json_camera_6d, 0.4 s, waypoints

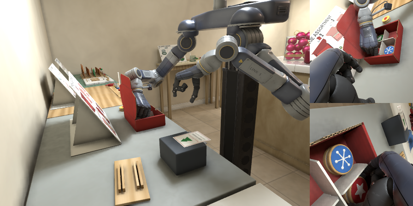R -70 91 963, -23 97 10, 66 23 -71, 36, tips 15 7 124, 15 71 125, 6 45 63, -10 43 56, -22 42 51. L 110 -25 780, -13 90 41, 84 32 -44, 37, tips 15 -11 124, 15 -82 125, 6 -43 74, -10 -40 66, -21 -39 59. Base. Camera 397, -6 -95 -30
{"right": {"position": [-0.070, 0.091, 0.963], "rotation": [0.716, 0.096, 0.692, 0.660, 0.232, -0.715], "gripper": 0.036, "thumb": [0.015, 0.007, 0.124], "index": [0.015, 0.071, 0.125], "middle": [0.006, 0.045, 0.063], "ring": [-0.010, 0.043, 0.056], "little": [-0.022, 0.042, 0.051]}, "left": {"position": [0.110, -0.025, 0.780], "rotation": [0.529, -0.282, 0.800, 0.838, 0.322, -0.441], "gripper": 0.037, "thumb": [0.015, -0.011, 0.124], "index": [0.015, -0.082, 0.125], "middle": [0.006, -0.043, 0.074], "ring": [-0.010, -0.040, 0.066], "little": [-0.021, -0.039, 0.059]}, "base": [0.000, 0.000, 0.000]}

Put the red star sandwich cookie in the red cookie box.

{"right": {"position": [-0.070, 0.093, 0.964], "rotation": [0.715, 0.097, 0.693, 0.660, 0.233, -0.714], "gripper": 0.021, "thumb": [0.015, 0.021, 0.124], "index": [0.016, 0.059, 0.123], "middle": [0.006, 0.045, 0.063], "ring": [-0.010, 0.044, 0.055], "little": [-0.021, 0.041, 0.052]}, "left": {"position": [0.110, -0.025, 0.780], "rotation": [0.529, -0.282, 0.800, 0.838, 0.322, -0.441], "gripper": 0.037, "thumb": [0.015, -0.011, 0.124], "index": [0.015, -0.082, 0.125], "middle": [0.006, -0.043, 0.074], "ring": [-0.010, -0.040, 0.066], "little": [-0.021, -0.039, 0.059]}, "base": [0.000, 0.000, 0.000]}
